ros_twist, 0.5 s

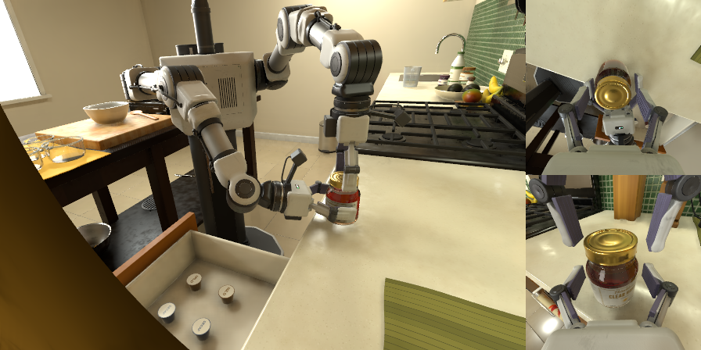R 722 155 204, 25 95 -18, 97 -26 0, 90. L 721 151 261, -1 0 -100, 91 -42 -1, 76. Camera 1143 -160 514, -86 27 -43, 33 94 -6

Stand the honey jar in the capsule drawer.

right_twist: {linear: {x: 0.000, y: 0.004, z: 0.002}, angular: {x: -0.12, y: 0.03, z: 0.03}}
right_gripper: {position: 0.090}
left_twist: {linear: {x: 0.003, y: 0.007, z: 0.033}, angular: {x: 0.00, y: -0.04, z: 0.00}}
left_gripper: {position: 0.076}
